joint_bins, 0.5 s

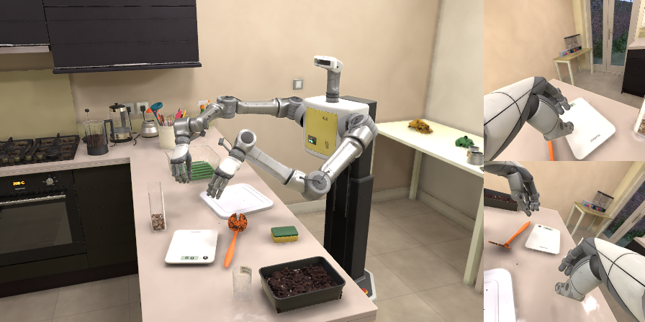R joints 91 37 -80 62 108 -49 5, 824 -54 160, -13 19 -97, 79 62 2, 23, tips 15 31 134, 24 71 135, 6 70 136, -11 71 132. L joints 58 21 -26 84 4 -94 82, 833 188 189, 39 -17 -90, -69 -70 -16, 24, tips 15 -30 134, 25 -70 135, 7 -70 135, -11 -71 131. Torso joints 738. Base. Camera 1456 1376 791, -50 -80 -34, -84 54 -2

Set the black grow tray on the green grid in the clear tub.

121 108 150 99 142 105 70 58 128 128 128 128 128 128 128 128 128 128 128 128 131 116 104 115 111 104 142 59 128 128 128 128 128 128 128 128 128 128 128 128 127 128 128 128
